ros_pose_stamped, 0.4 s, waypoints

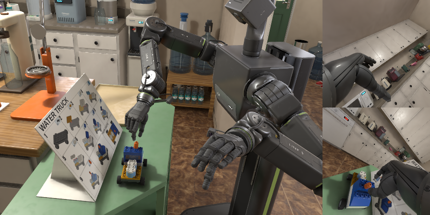R 479 86 143, 14 19 -97, 61 76 24, 17, tips 12 19 104, 13 61 105, 5 37 62, -8 34 55, -18 33 50. L 420 519 337, 66 56 -50, -38 -32 -87, 81, tips 13 10 103, 18 -89 104, 3 -90 105, -11 -90 102, -24 -88 86. Base. Camera 596 888 690, -21 -86 -47, -98 22 4
right_pose: {position: {x: 0.4791, y: 0.0862, z: 0.1426}, orientation: {x: 0.331, y: 0.936, z: 0.112, w: 0.038}}
right_gripper: {position: 0.0173}
right_thumb: {thumb_x: 0.0125, thumb_y: 0.0186, thumb_z: 0.1042}
right_index: {index_x: 0.0131, index_y: 0.0605, index_z: 0.1050}
right_middle: {middle_x: 0.0052, middle_y: 0.0366, middle_z: 0.0625}
right_ring: {ring_x: -0.0083, ring_y: 0.0341, ring_z: 0.0554}
right_little: {little_x: -0.0182, little_y: 0.0332, little_z: 0.0499}
left_pose: {position: {x: 0.4198, y: 0.5187, z: 0.3374}, orientation: {x: -0.786, y: 0.364, z: -0.212, w: 0.453}}
left_gripper: {position: 0.0806}
left_thumb: {thumb_x: 0.0127, thumb_y: 0.0103, thumb_z: 0.1033}
left_index: {index_x: 0.0177, index_y: -0.0890, index_z: 0.1043}
left_middle: {middle_x: 0.0033, middle_y: -0.0895, middle_z: 0.1052}
left_ring: {ring_x: -0.0105, ring_y: -0.0901, ring_z: 0.1021}
left_little: {little_x: -0.0237, little_y: -0.0879, little_z: 0.0857}
base: {forward: 0.0000, left: 0.0000, turn_left: 0.000}

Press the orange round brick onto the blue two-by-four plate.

right_pose: {position: {x: 0.4826, y: 0.0907, z: 0.1183}, orientation: {x: 0.331, y: 0.936, z: 0.112, w: 0.038}}
right_gripper: {position: 0.0169}
right_thumb: {thumb_x: 0.0126, thumb_y: 0.0185, thumb_z: 0.1042}
right_index: {index_x: 0.0131, index_y: 0.0606, index_z: 0.1050}
right_middle: {middle_x: 0.0052, middle_y: 0.0366, middle_z: 0.0623}
right_ring: {ring_x: -0.0085, ring_y: 0.0342, ring_z: 0.0553}
right_little: {little_x: -0.0180, little_y: 0.0332, little_z: 0.0500}
left_pose: {position: {x: 0.4199, y: 0.5186, z: 0.3374}, orientation: {x: -0.786, y: 0.364, z: -0.211, w: 0.453}}
left_thumb: {thumb_x: 0.0126, thumb_y: 0.0103, thumb_z: 0.1033}
left_index: {index_x: 0.0178, index_y: -0.0890, index_z: 0.1043}
left_middle: {middle_x: 0.0033, middle_y: -0.0895, middle_z: 0.1053}
left_ring: {ring_x: -0.0106, ring_y: -0.0901, ring_z: 0.1021}
